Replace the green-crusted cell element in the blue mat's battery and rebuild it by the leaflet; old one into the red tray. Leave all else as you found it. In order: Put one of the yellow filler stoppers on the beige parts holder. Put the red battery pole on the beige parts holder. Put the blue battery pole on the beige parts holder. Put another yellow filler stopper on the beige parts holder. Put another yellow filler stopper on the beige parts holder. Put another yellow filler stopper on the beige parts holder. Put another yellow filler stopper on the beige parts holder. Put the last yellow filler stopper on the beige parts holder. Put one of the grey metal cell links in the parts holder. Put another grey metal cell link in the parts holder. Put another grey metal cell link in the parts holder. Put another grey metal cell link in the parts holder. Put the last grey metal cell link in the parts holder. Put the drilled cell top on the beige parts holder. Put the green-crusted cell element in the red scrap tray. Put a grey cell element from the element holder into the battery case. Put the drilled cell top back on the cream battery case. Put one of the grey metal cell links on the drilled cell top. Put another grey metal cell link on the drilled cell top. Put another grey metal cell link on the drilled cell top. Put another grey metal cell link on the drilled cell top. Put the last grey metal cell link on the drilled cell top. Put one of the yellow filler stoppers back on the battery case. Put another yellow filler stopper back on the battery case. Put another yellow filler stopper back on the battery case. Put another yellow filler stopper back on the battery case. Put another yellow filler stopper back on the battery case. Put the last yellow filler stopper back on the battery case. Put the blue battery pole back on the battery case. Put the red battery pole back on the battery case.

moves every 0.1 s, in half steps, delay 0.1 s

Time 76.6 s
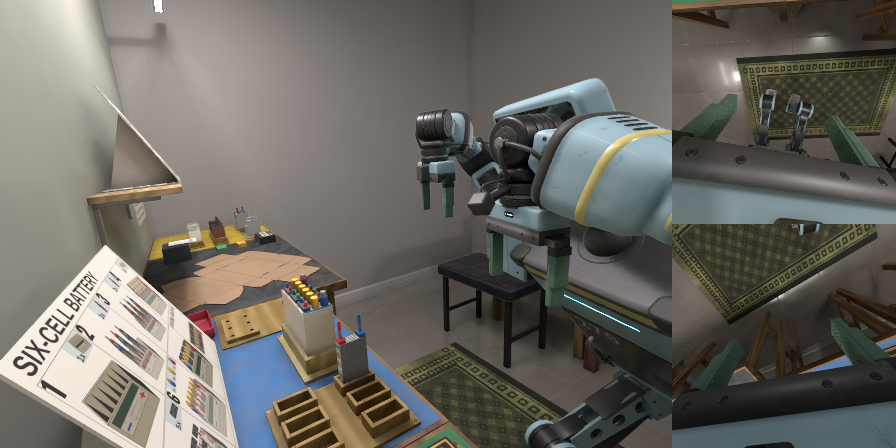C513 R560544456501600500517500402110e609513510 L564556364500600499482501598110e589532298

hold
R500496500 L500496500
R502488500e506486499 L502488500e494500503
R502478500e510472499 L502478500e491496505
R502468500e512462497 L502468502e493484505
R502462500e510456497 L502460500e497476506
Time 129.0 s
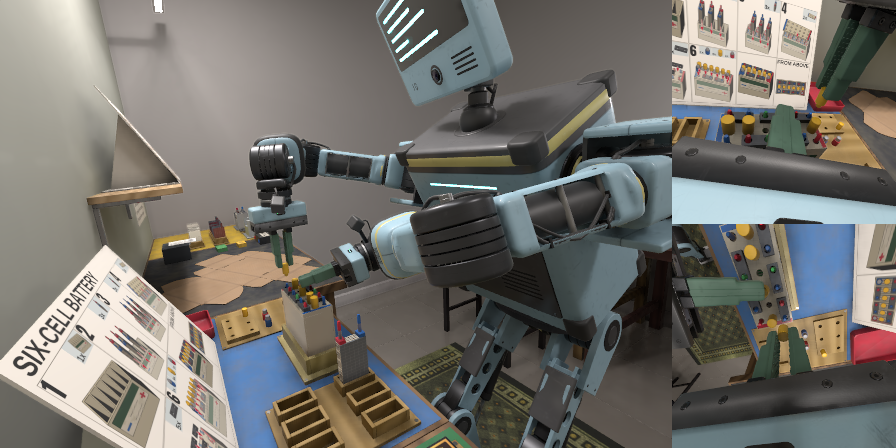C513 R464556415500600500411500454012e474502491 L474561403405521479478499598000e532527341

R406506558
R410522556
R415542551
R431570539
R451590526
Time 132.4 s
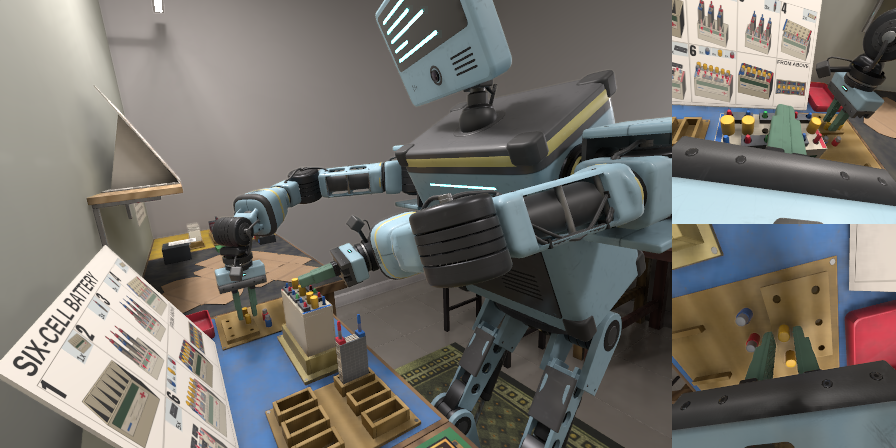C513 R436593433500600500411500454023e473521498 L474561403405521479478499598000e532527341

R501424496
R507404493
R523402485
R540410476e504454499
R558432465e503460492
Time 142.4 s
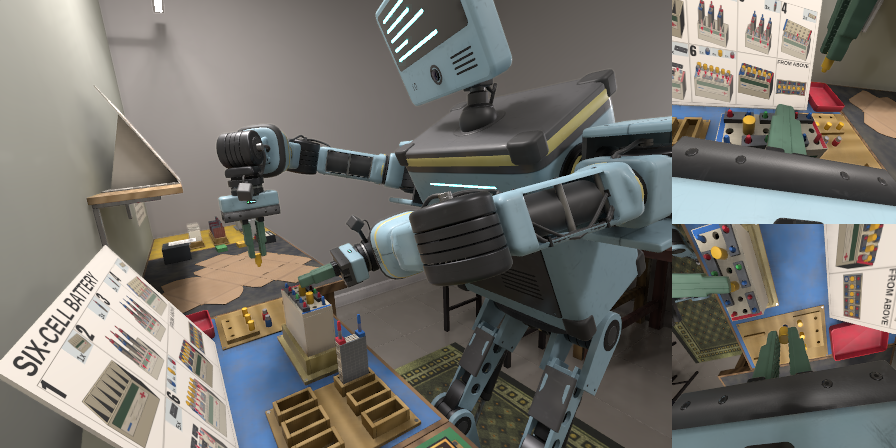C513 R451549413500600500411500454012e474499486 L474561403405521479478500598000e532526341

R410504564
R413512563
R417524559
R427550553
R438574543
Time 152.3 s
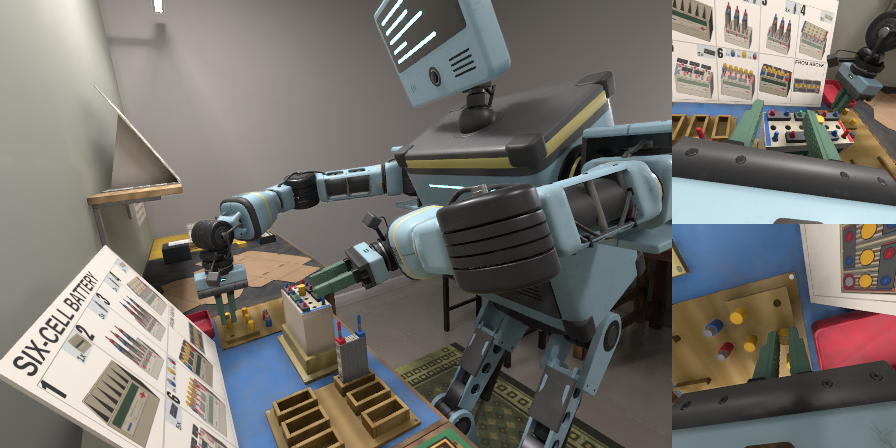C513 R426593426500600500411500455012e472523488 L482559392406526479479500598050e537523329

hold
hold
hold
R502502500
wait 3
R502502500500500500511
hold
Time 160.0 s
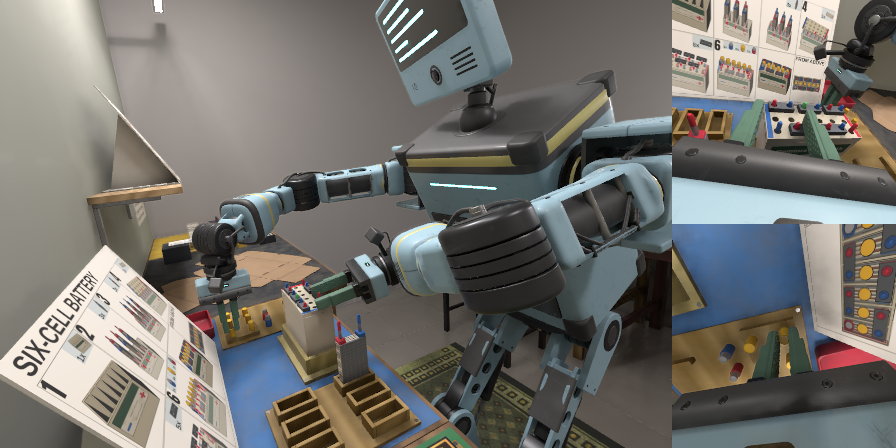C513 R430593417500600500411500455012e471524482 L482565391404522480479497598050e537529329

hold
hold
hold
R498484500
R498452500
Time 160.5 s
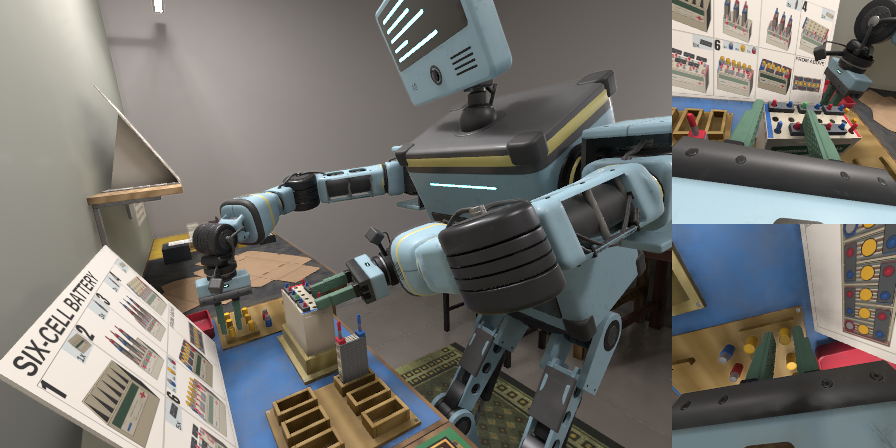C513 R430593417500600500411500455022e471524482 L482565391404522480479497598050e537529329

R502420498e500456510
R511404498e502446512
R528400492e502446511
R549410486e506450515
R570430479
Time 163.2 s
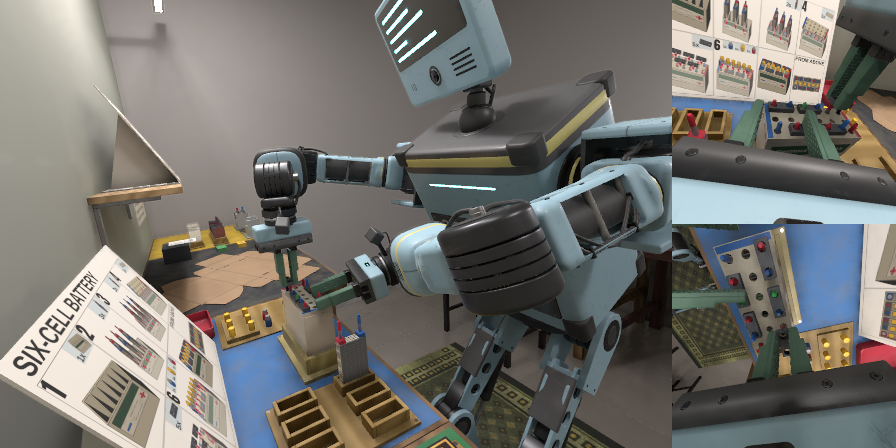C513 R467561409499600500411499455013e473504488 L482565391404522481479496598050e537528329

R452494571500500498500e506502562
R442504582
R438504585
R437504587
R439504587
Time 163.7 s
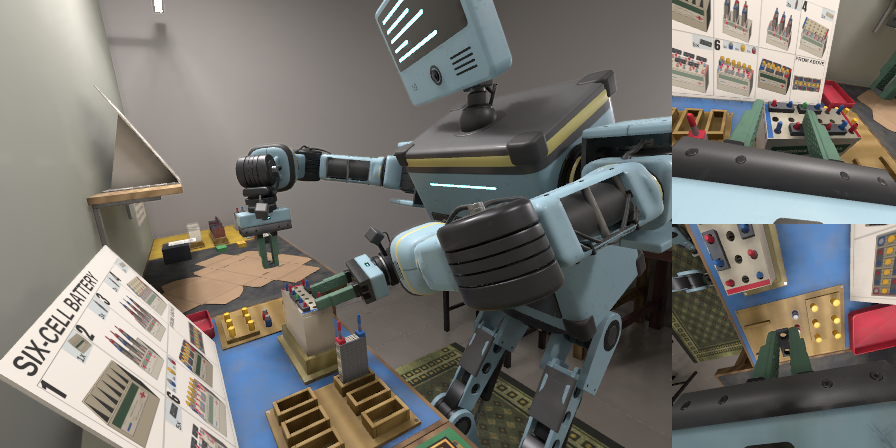C513 R454560428500600500411500455013e475506502 L482565391404522480479497598050e537528329

R439510587
R442528582e516514549
R446546572e516516541
R456570558
R469590540
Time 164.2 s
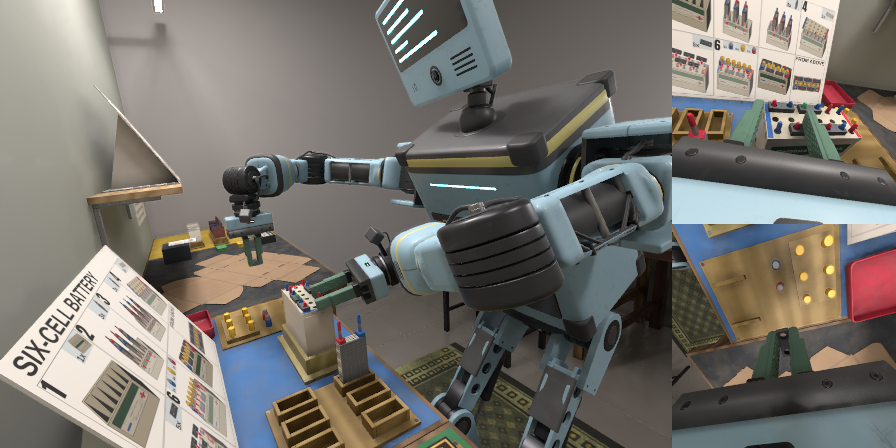C513 R439567450500600500411500455013e479510516 L482565391404522480479497598050e537528329

R482604521
R490604509
R493600503
R496586501e495526491
R498562500
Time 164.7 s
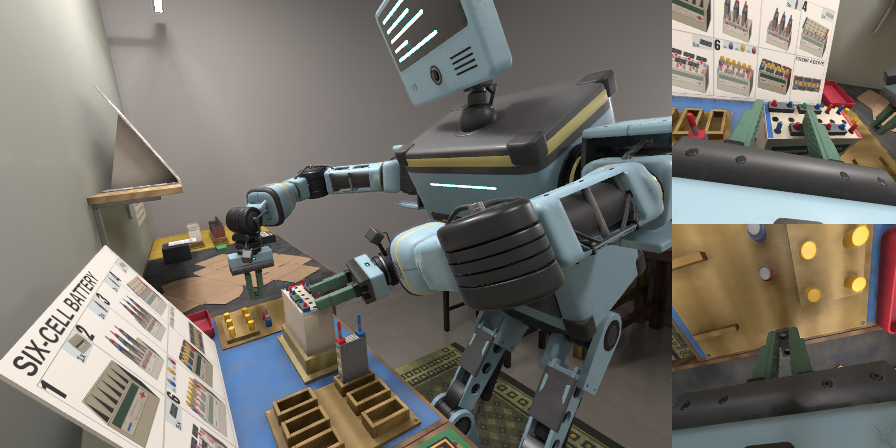C513 R436593454500600500411500455013e479521517 L482565391404522480479497598050e537528329

R498536500
R498516500
hold
hold
R498506500500500500510
R498506500500500500509
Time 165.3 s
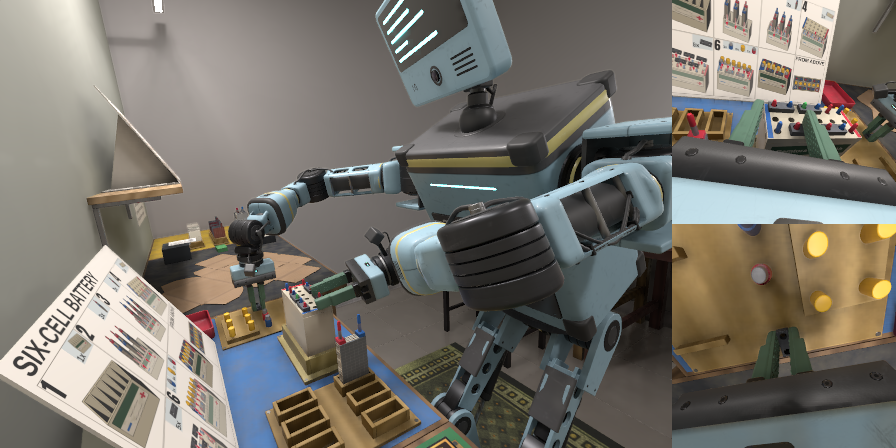C513 R436600455500600500411500455013e479523516 L482565391404522480479497598050e537528329

hold
hold
R502490500
R502460500
R498424498
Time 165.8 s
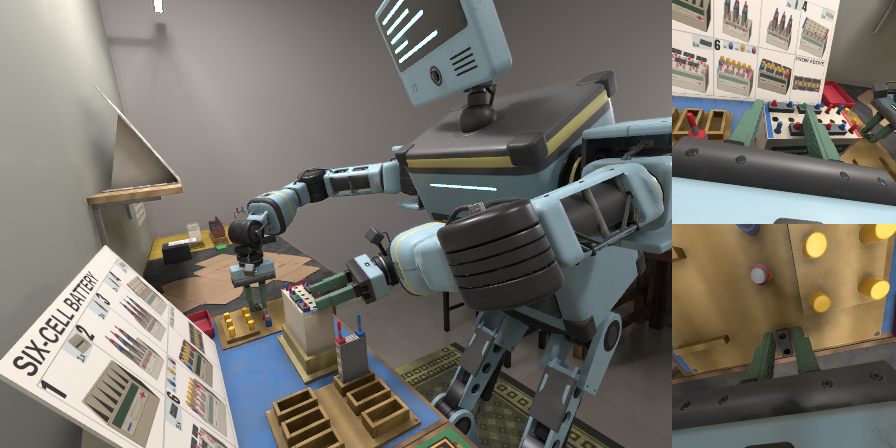C513 R436599454500600500411500455023e479523516 L482565391404522480479497598050e537528329

R500404498
R506398491
R513398482e501458496
R526408468500498498500e499460492
R543424450e495466481
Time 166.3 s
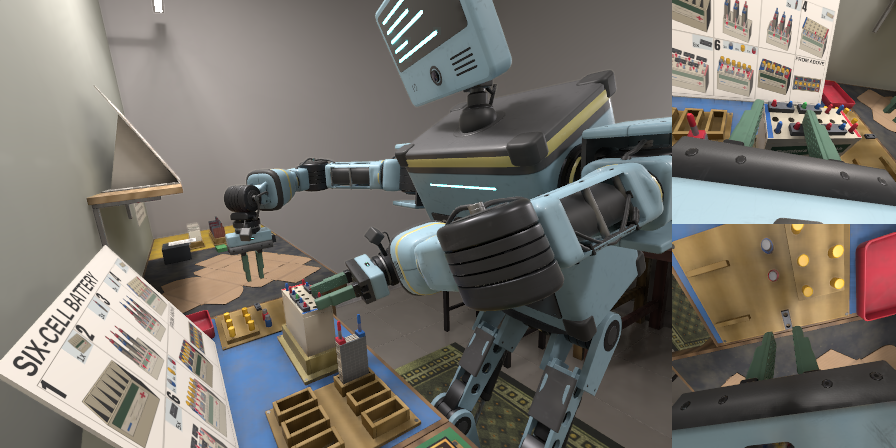C513 R438574453499600500411499455022e480514518 L482565392404522480479497598050e537528329

R557450436e492474474
R563472425
R567494422
R570500420
R570502418
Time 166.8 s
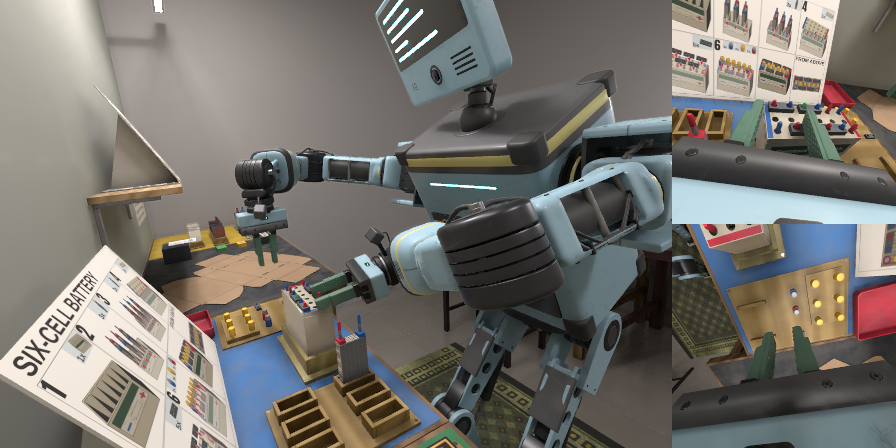C513 R456562434499600500411500454022e476507507 L482565392404522480479497598050e537528330

R570504418e484484435
R568502420
R568502420
R560514431
R540536452
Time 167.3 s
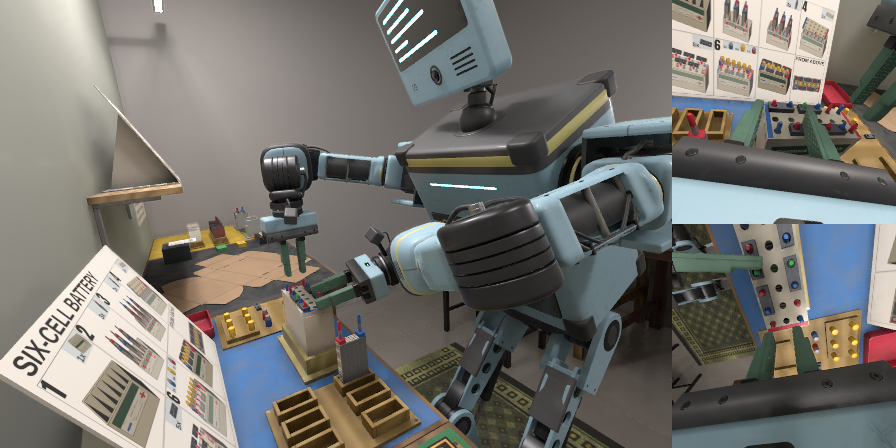C513 R473562414500600500411500454022e473505492 L482565392404522480479497598050e537528330

R521542473500500500500
R506532489
R498518498
R496508499
hold
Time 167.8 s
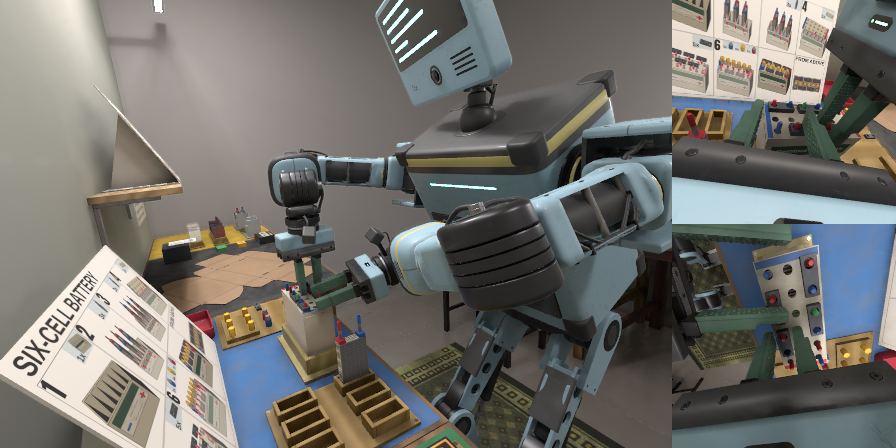C513 R480569407500600500411500454022e472508484 L482565392404522480479497598050e537528329

hold
R498504500500500500478
hold
hold
hold
hold
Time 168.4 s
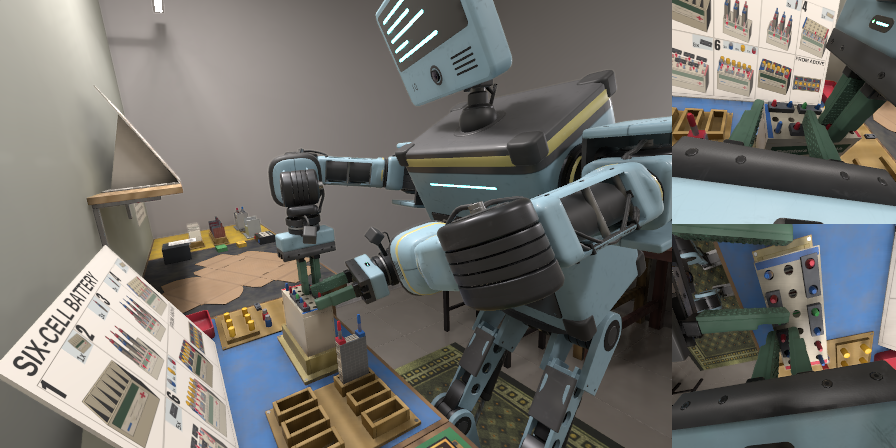C513 R480569407499600500411499454013e472508484 L482565392404522480479497598050e537528329

hold
R496488499
R498472500
R498458498
R498454502
R481458519e503480521
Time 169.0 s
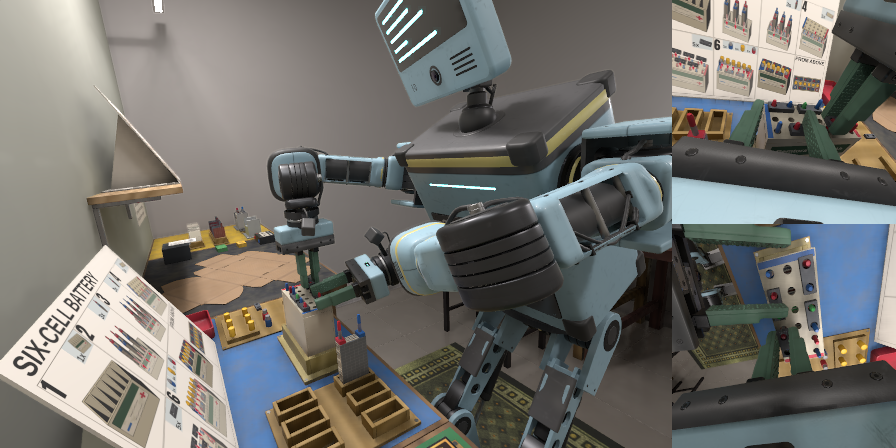C513 R480565407499600500411500454013e473506484 L482565392404522481479496598050e537528329

R459472538e505488541
R440498559e505504558
R428508569500500498500e507510568
R425506573e509510566
R425504573e511510558
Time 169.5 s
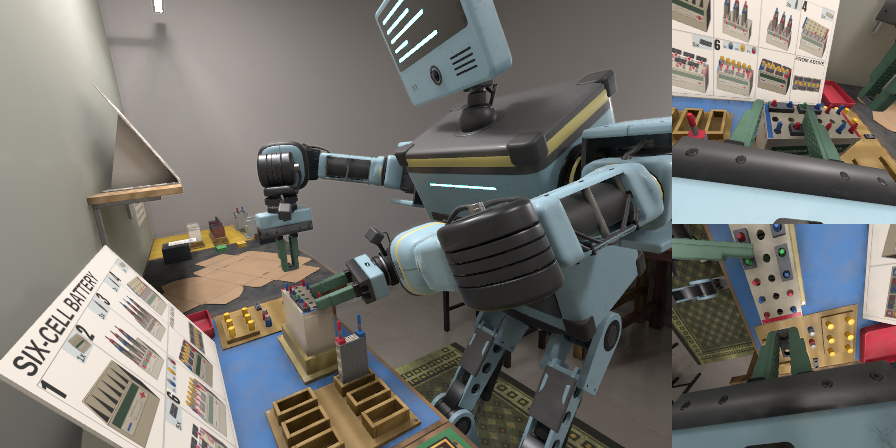C513 R467560420500600500411500454013e474504496 L482565392404522480479497598050e537528329

R425506573e512512553
R426512571e513512545
R428528567
R435550560
R452576547
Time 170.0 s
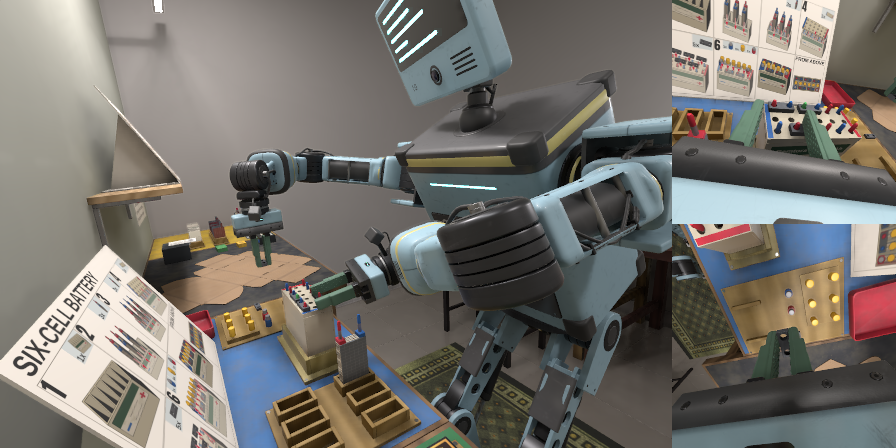C513 R447564439500600500411500454013e477508510 L482565392404522480479497598050e537528329

R465590531
R479598515
R489602506
R496596501500502500500e495532491
R496584499
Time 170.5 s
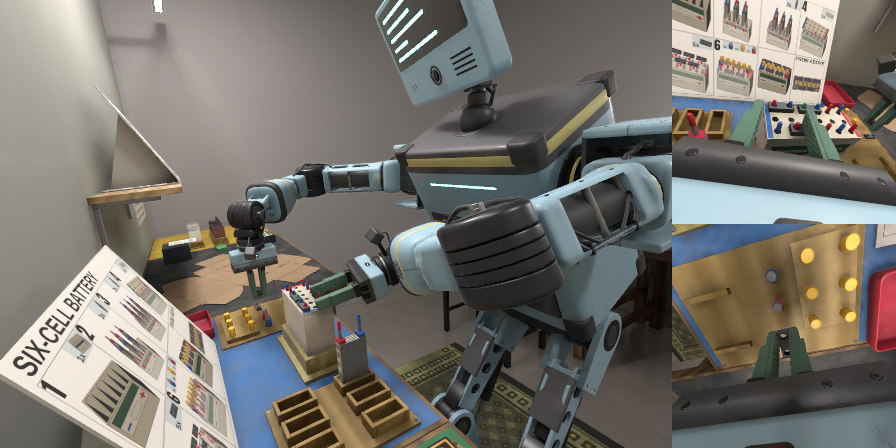C513 R441589445500600500411500454013e477519513 L482565392404522480479497598050e537528329

R496558499
R498534500
R498516500
hold
hold
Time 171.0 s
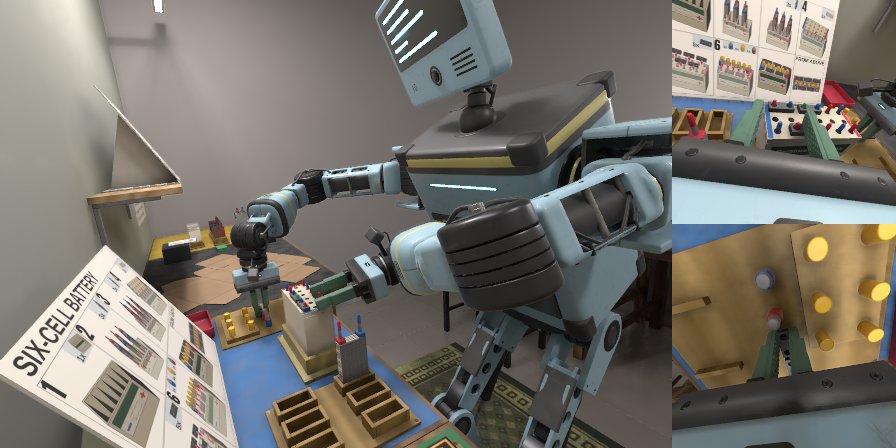C513 R441600445500600500411500455013e476523511 L482565392404522480479497598050e537528329

R498506500500500500510
R498506500500500500509
hold
hold
R498490500
R498462500
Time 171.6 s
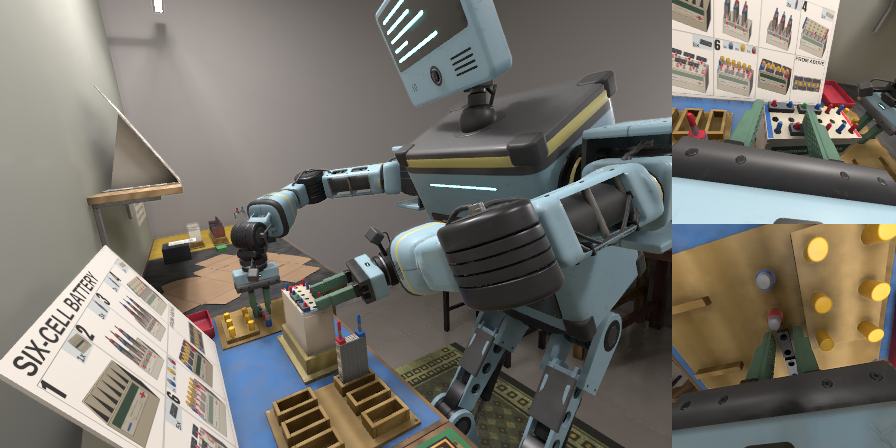C513 R441600445500600500411500455022e476523511 L482565392404522480479497598050e537528329

R498432498
R500412498
R503404492e503458505
R508400485e502454498
R519410471e500460490
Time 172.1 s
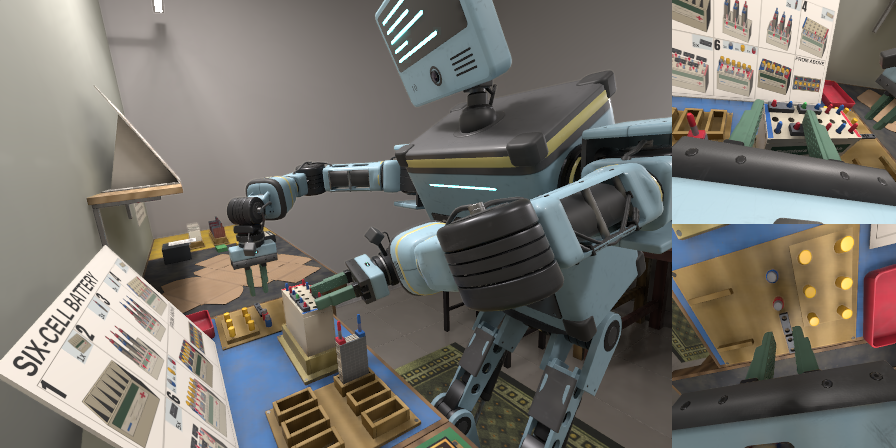C513 R441581445500600500411500455022e477516513 L482565392404522480479497598050e537528329

R528422454e494468475
R539442437e490474462
R546464427e488478451
R552486419e487482443
R554496416
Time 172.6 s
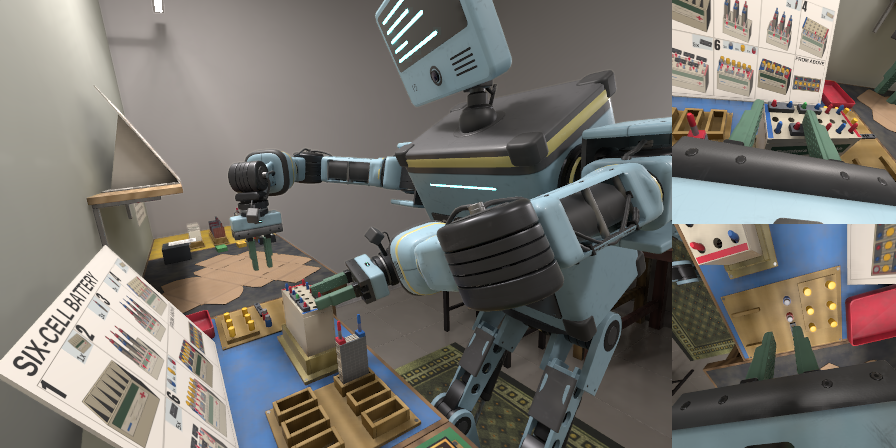C513 R451562431500600500411500455022e476508505 L482565392404522480479497598050e537528329

R554502416
R554504416
R554504416
R554504416
R544516430e500496435
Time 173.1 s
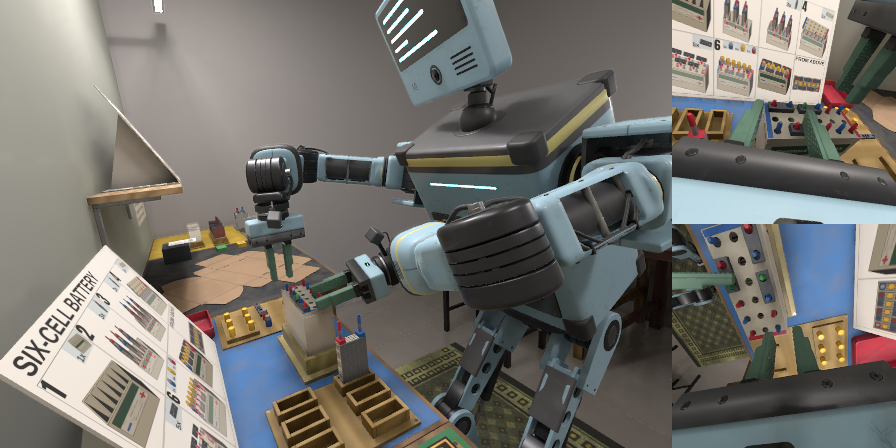C513 R466562409500600500411500455022e473506486 L482565392404522480479497598050e537528330

R528536454
R512540478
R501530492
R498518498
hold
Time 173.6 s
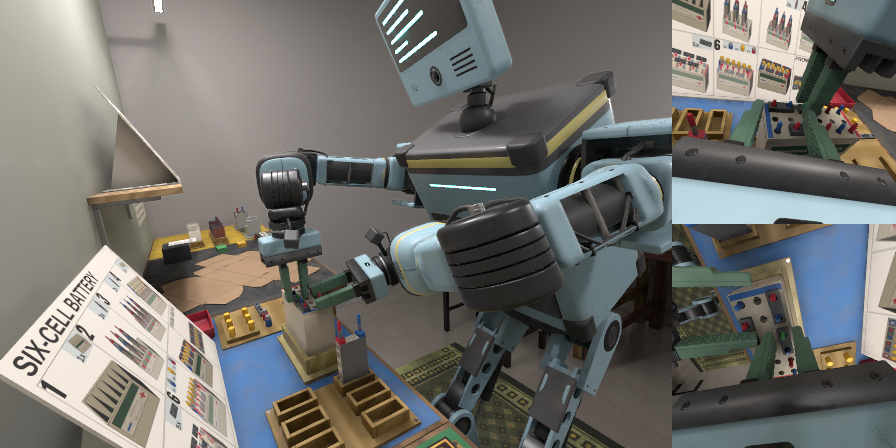C513 R474569398500600500411500455022e473508476 L482565392404522480479497598050e537528329

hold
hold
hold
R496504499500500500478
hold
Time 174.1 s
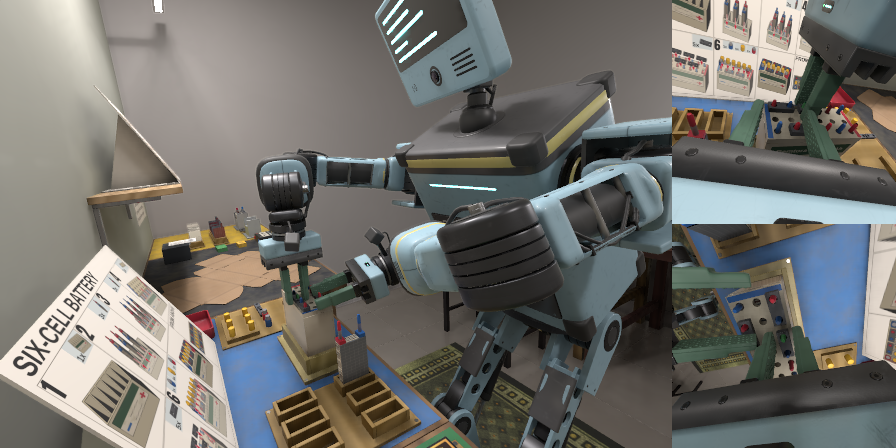C513 R474569398500600500411500455020e473508476 L482565392404522480479497598050e537528329

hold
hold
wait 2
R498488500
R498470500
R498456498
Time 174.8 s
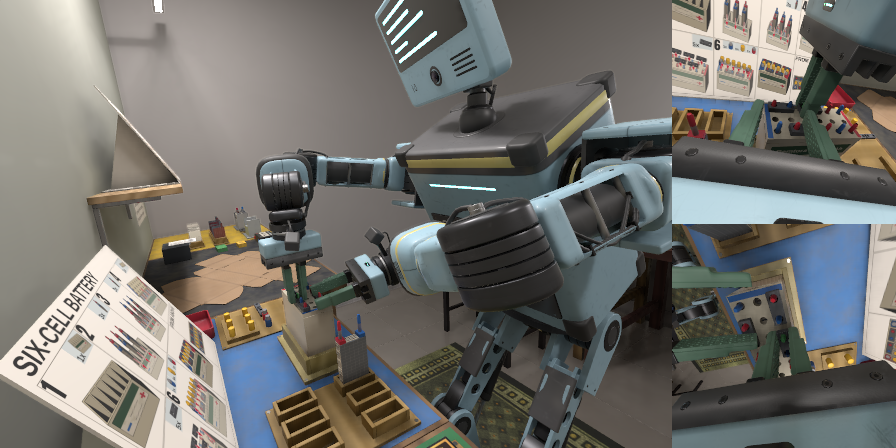C513 R474568398500600500411500455013e473508476 L482565392404522481479497598050e537528329

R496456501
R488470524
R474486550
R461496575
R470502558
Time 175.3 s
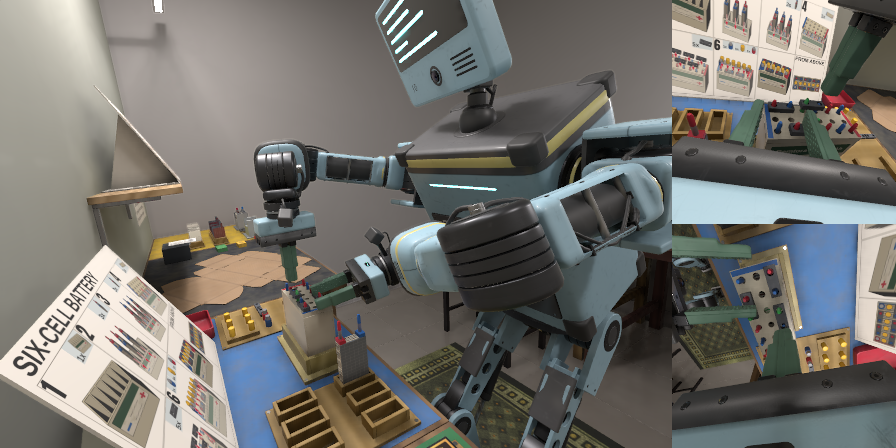C513 R470560405499600500411499455000e473504481 L482565392404522481479497598050e537528329

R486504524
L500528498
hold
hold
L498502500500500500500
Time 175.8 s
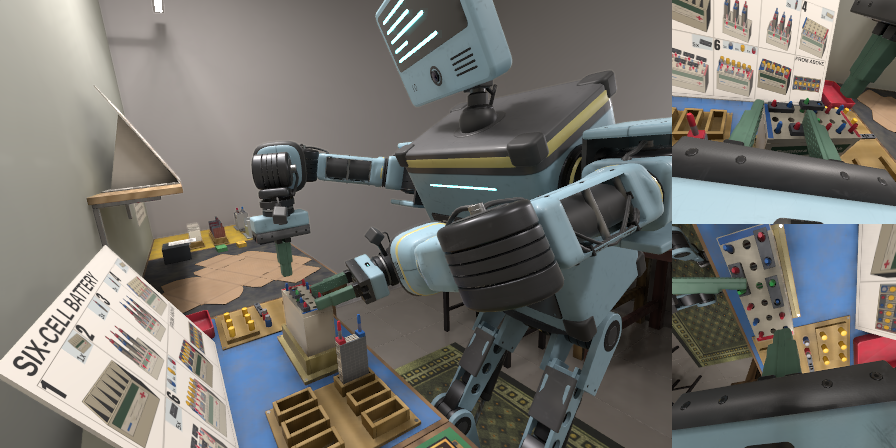C513 R468560410500600500411500455000e473505488 L482565392404522480479496598050e537528329

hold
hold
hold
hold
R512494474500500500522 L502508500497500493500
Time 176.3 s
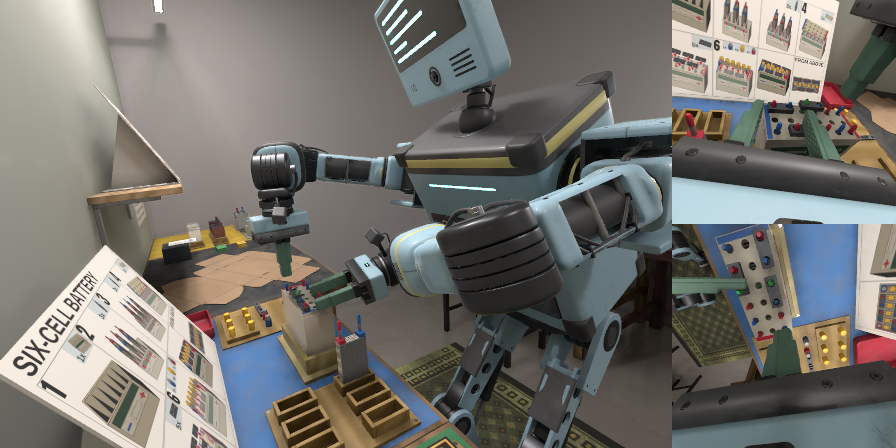C513 R467560410500600500411500455000e473505488 L481565392404521481479496598050e537529329

R527490448 L504514501495500491500
R530500440 L504520499496502489500
R524514449 L504526499494502489500
R513514472 L504528499
L504528499496500489500
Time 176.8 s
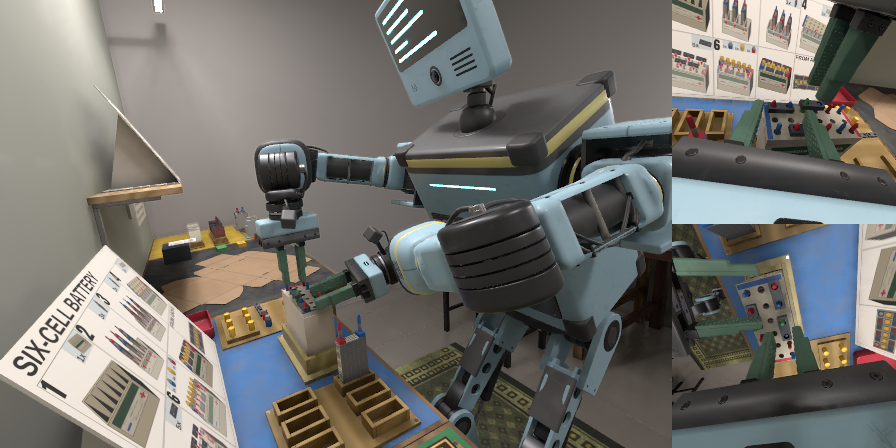C513 R474560399500600500411500455022e473504478 L482565392405523480479498598050e537528329

hold
hold
R493508503
R490514509
R493522507
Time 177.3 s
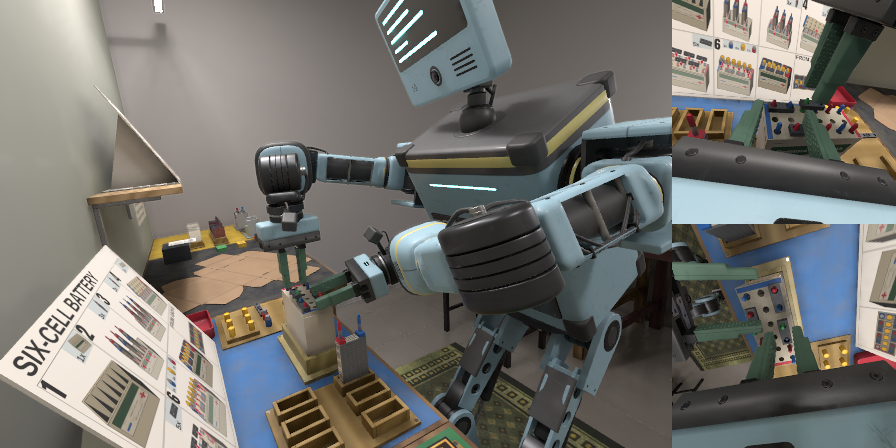C513 R473561399500600500411500455022e473505477 L482565392405523480479497598050e537529329

R496524501500498498500
R498526500
R498522500500500500500
R498514500
R498506500
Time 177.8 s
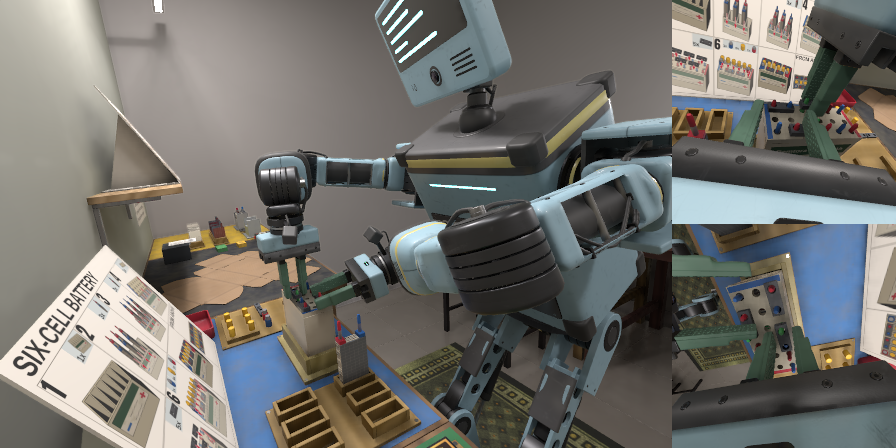C513 R473567400500600500411500455022e472508478 L482565392405523480479497598050e537529329

hold
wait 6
R498502500500500500478
hold
hold
hold
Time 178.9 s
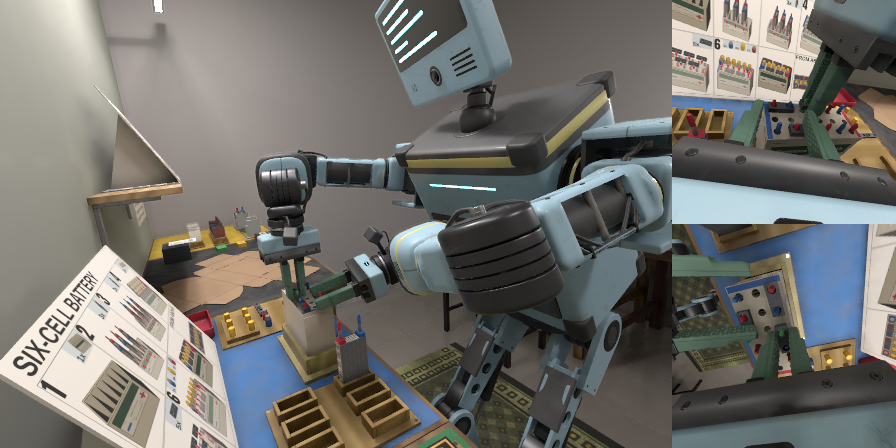C513 R473567400500600500411500455013e472509478 L482565392405523480479497598050e537529329

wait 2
R498496500506500489500
R498494500509500483500
R500494500497500506500
R500492500485500528500e502478527
R500492500495500507500e503482509
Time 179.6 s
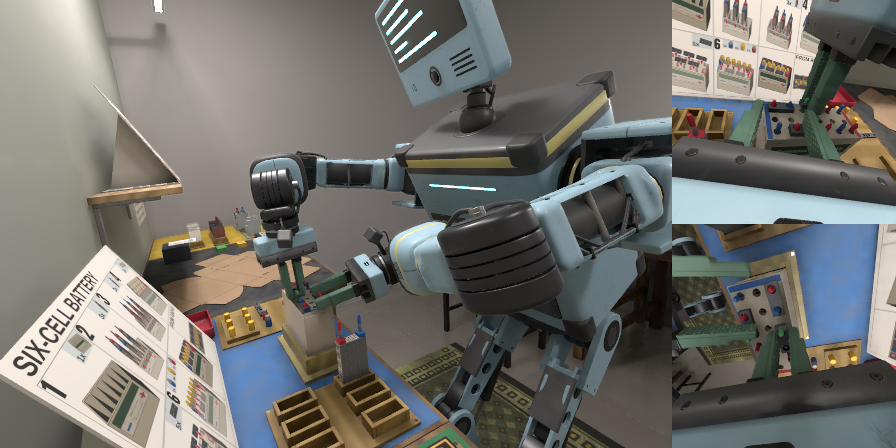C513 R473567400503600502411503455013e472509477 L482565392405523480479497598050e537529329

R498492500510500477500e501500480
R496492497503500494500
R500492500488500522500
R500492502495500505500
R498492500510500475500
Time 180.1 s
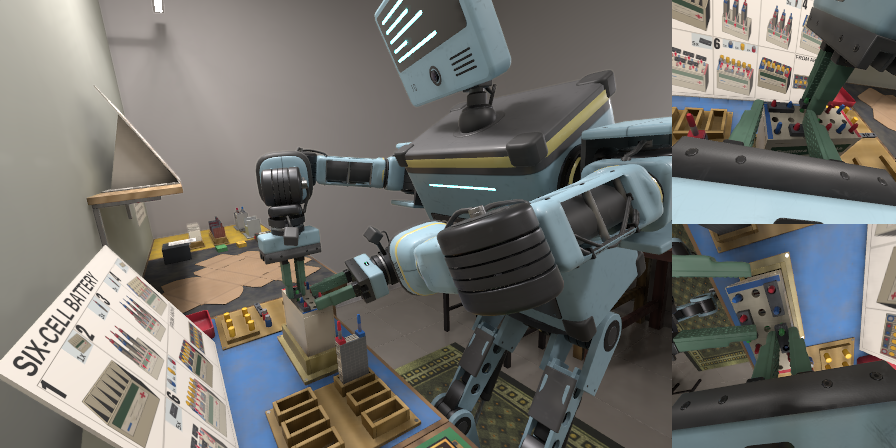C513 R473567400496600498411495455013e473507478 L482565392405523480479497598050e537529329

R496492497503500494500
R498490500488500522500
R500490502495500505500
R498490500510500477500
R496492497503500494500
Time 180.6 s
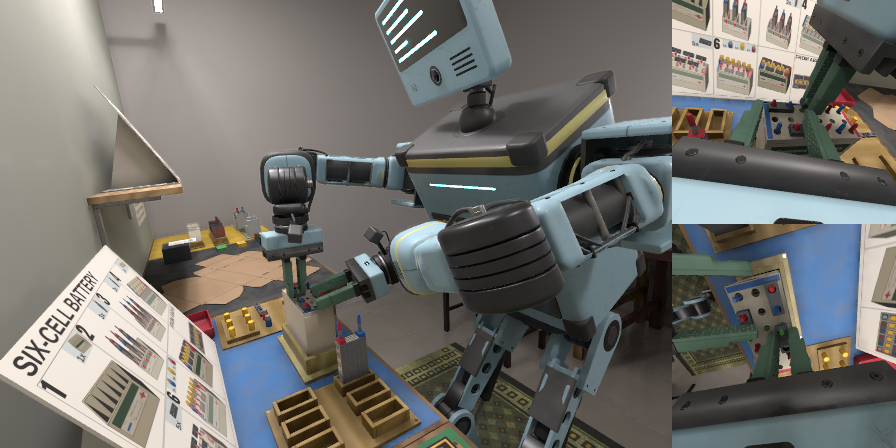C513 R473567400497600499411497455013e473507478 L482565392405523480479497598050e537529329

R500490500488500522500e502478523
R500490500495500505500e502484511
R498490500510500475500
R496490497503500492500
R500490500488500522500
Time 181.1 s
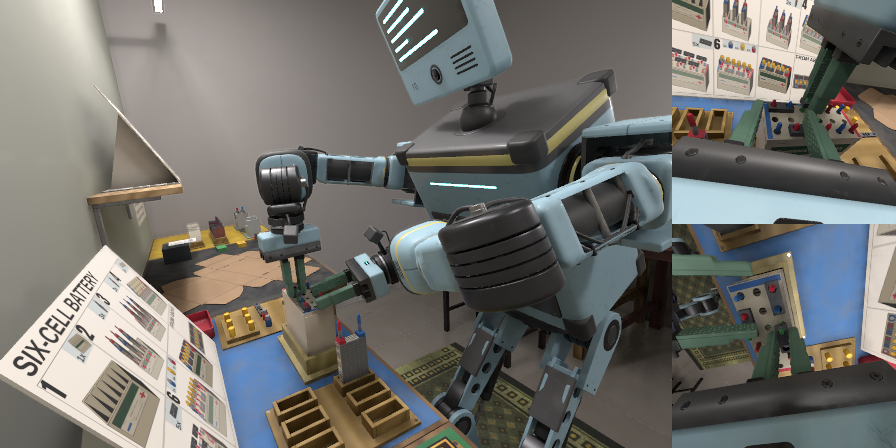C513 R473567400504600502411504455013e473506476 L482565392405523480479497598050e537528329

R500490500495500505500
R498488500510500475500
R496490497501500492500
R500490500488500522500
R500488500495500507500
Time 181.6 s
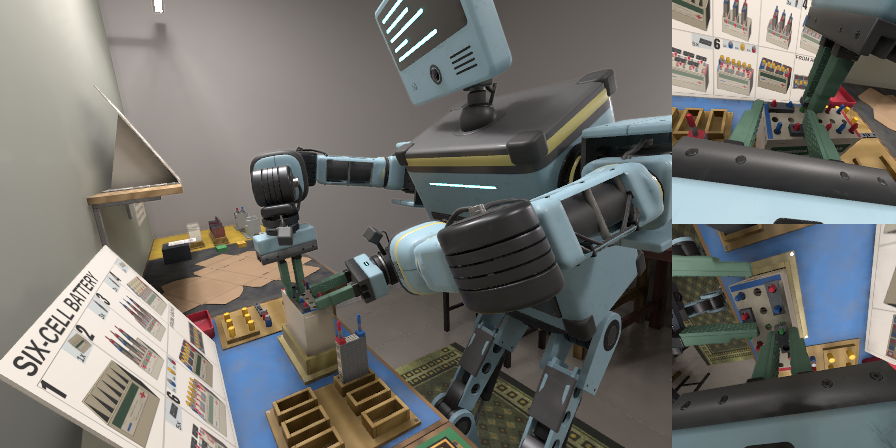C513 R473566400503600502411504454013e473506477 L482565392405523481479497598050e537528329

R498488500510500477500
R496490497501500492500e501488496
R500488500488500522500e502476525 Le495498503
R500488502495500507500e501490506
R496488499510500477500
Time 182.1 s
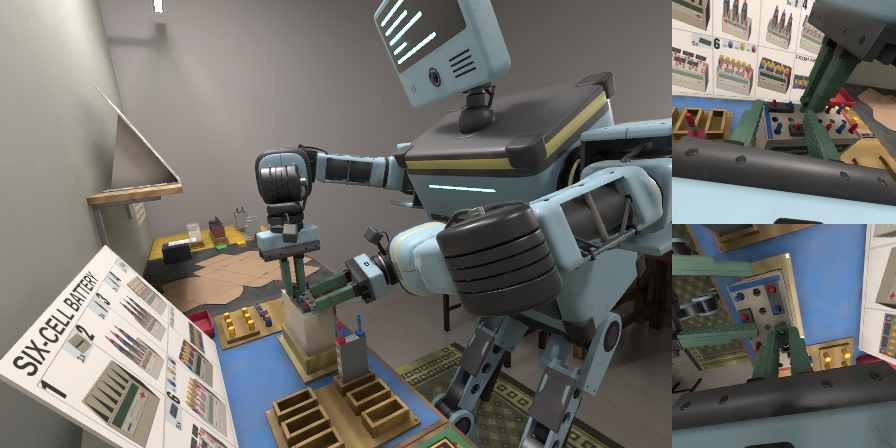C513 R473566400496600499411496454013e473504478 L482565392405523481479497598050e537528329

R494490497501502492500
R500488500488502522500
R500488500495500505500
R498488500510500475500
R496488497501500494500
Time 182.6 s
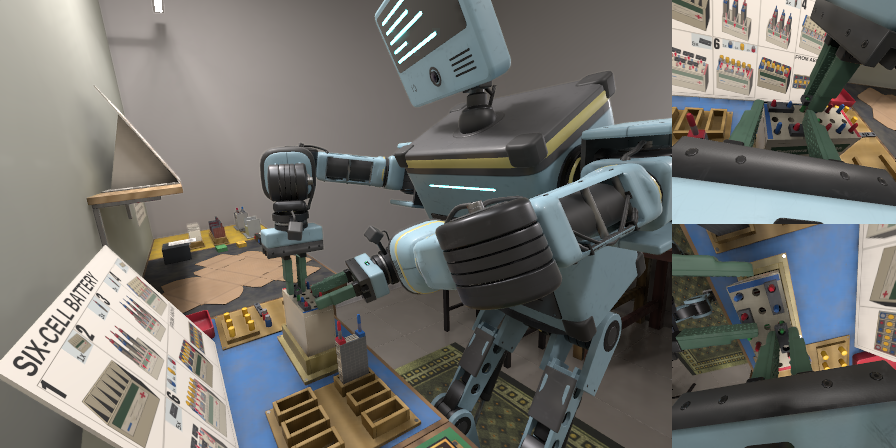C513 R474565400501600501411501455013e473505476 L482565392405523480479497598050e537528330

R500488500488500522500
R500486500495500505500
R496486499510500473500e501500480
R494488497507500483500
R498488498495500507500
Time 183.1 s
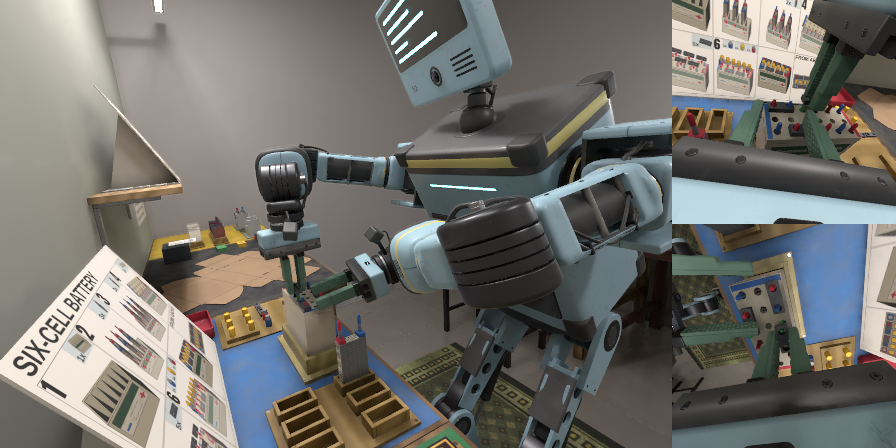C513 R473565400504600503411505455013e473505476 L482565392405523480479497598050e537527330

R502488500492500511500
R502488500495500503500
hold
hold
R500480500
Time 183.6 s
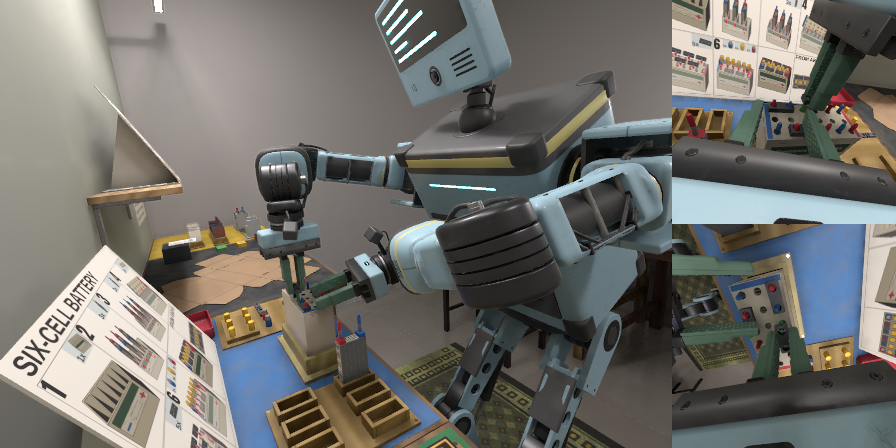C513 R473565400500600500411500455013e473504478 L482565392405523480479497598050e537527330

R499472504
R488468524
R474474550
R463498577
R455504588
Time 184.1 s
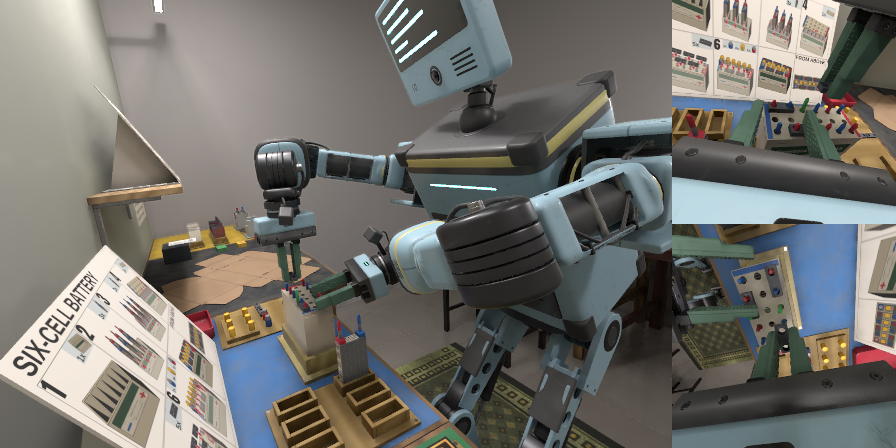C513 R471559405500600499411499455013e473502484 L481565392405523480479497598050e537527330

R452506594e510504585
R452506596
R452502594
R453504592
R453504592
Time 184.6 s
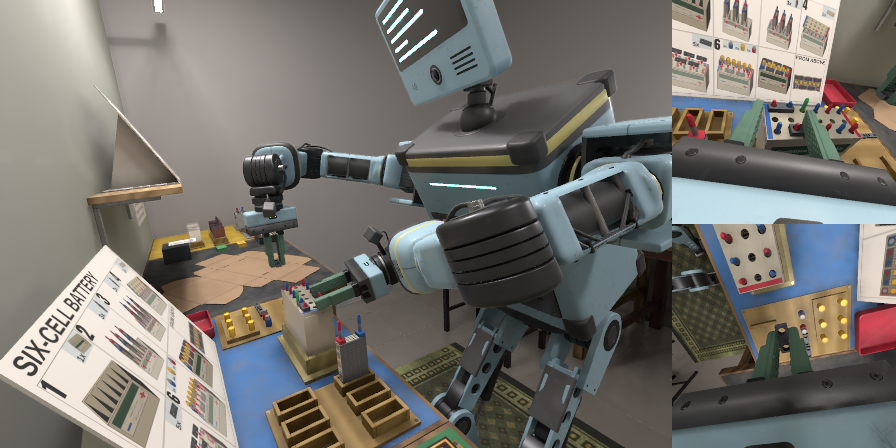C513 R458560430500600499411500455013e476504506 L482565392405523480479497598050e537527330

R453508592
R456526586
R459550578e519520548
R468574560
R477588539
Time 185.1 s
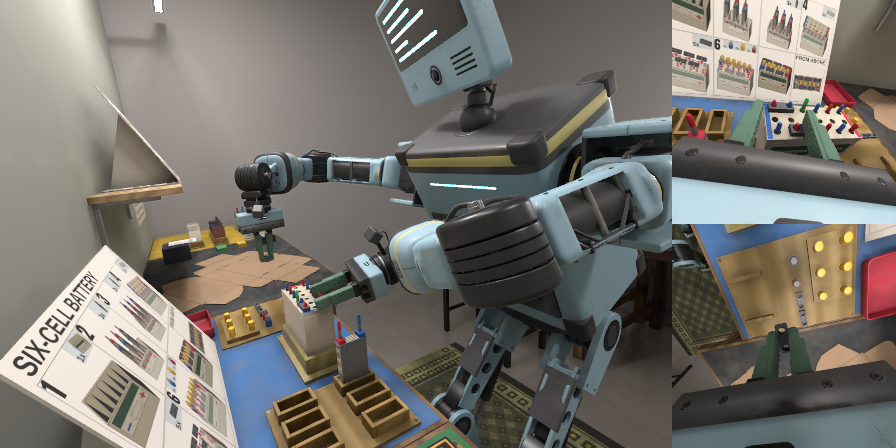C513 R446566454501600500411500454013e482510523 L482565392405523480479497598050e537527330

R486600522
R492602509
R495596503
R496584499e492522487
R498560500
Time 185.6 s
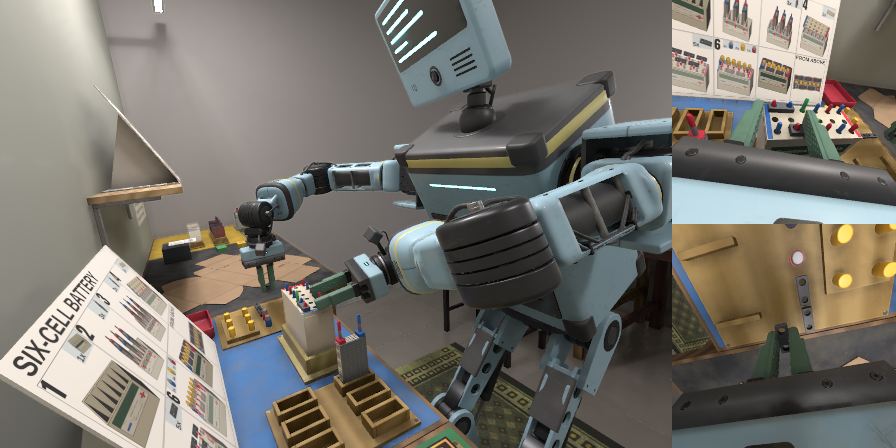C513 R443591460501600500411501454013e483519524 L482565392405523480479497598050e537528330

R498534500 L504528499494502489500
R500516500
R498506500
hold
hold
R498506500500500500510
